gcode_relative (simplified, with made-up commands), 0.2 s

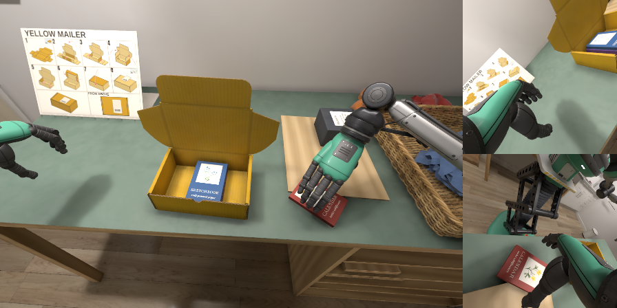R 408 -231 894, 7 0 -100, -75 66 -5, 96, tips 15 -20 119, 21 114 119, 4 114 121, -12 115 117, -28 112 97. L 440 424 960, 13 -6 -99, -89 44 -15, 60, tips 15 -9 124, 21 -84 125, 4 -84 125, -13 -85 121, -27 -87 109. Base. Head 0 41. Camera 128 0 1319, 68 0 -73, 0 -100 0

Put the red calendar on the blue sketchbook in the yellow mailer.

T1 G91 G1 X0.5 Y0.3 Z0.6
T2 G91 G1 X0.0 Y0.0 Z0.0 A0.0 B0.0 C0.0 S59.9
